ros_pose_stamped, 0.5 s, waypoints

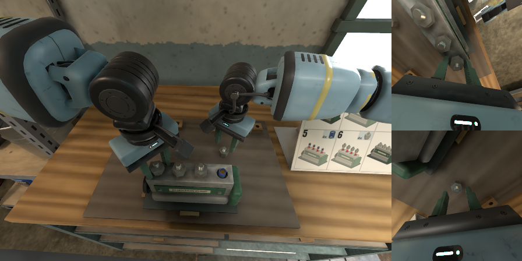R 500 -69 76, 0 0 -100, 57 82 0, 41. L 373 102 145, 0 0 -100, -72 70 0, 38. Base. Head 3 48. Camera 195 4 473, 67 4 -74, 6 -100 0
right_pose: {position: {x: 0.5000, y: -0.0694, z: 0.0761}, orientation: {x: -0.300, y: -0.954, z: 0.000, w: 0.000}}
right_gripper: {position: 0.0407}
left_pose: {position: {x: 0.3734, y: 0.1025, z: 0.1446}, orientation: {x: 0.390, y: -0.921, z: 0.001, w: 0.001}}
left_gripper: {position: 0.0377}
base: {forward: 0.0000, left: 0.0000, turn_left: 0.000}
head: {pan: 0.055, tilt: 0.839}

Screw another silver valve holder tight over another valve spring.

right_pose: {position: {x: 0.5000, y: -0.0693, z: 0.0762}, orientation: {x: -0.300, y: -0.954, z: 0.000, w: 0.000}}
left_pose: {position: {x: 0.3735, y: 0.1024, z: 0.1447}, orientation: {x: 0.383, y: -0.924, z: 0.001, w: 0.001}}
left_gripper: {position: 0.0000}
